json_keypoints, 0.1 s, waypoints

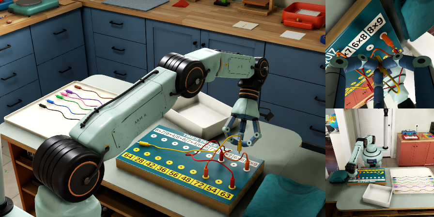R 506 -160 900, -60 -15 -79, -72 -33 61, 10, tips 0 -12 131, 13 6 131, -12 4 130. Base. Camera -538 -620 1669, 71 51 -49, 57 -82 -2
{"arm": {"points": [577.9, -142.1, 994.4, 517.0, -155.2, 890.7, 495.3, -165.2, 909.1], "thumb": [0.0, -12.0, 130.6], "index": [12.9, 6.1, 130.6], "middle": [-12.3, 4.2, 130.2]}, "base": [0.0, 0.0, 0.000]}

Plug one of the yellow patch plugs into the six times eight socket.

{"arm": {"points": [578.9, -143.3, 975.7, 514.0, -157.7, 875.2, 499.2, -164.4, 887.9], "thumb": [0.0, -11.4, 130.5], "index": [6.9, 5.0, 126.7], "middle": [-5.3, 3.3, 126.1]}, "base": [0.2, -0.4, 0.000]}
